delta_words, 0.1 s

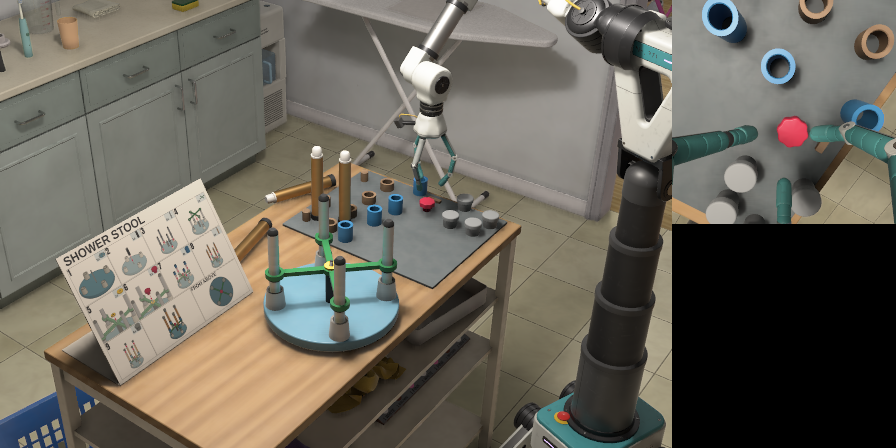R 246 1279 2221, 1 100 -1, 59 0 81, 58, tips 0 -36 200, 30 18 199, -31 18 199. Base. Camera 1383, 0 54 84, 100 0 0

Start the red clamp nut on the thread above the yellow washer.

R right 6 down 35 away 12 tipaway 0 close 1t500500499i500500500m500500500 B500500500
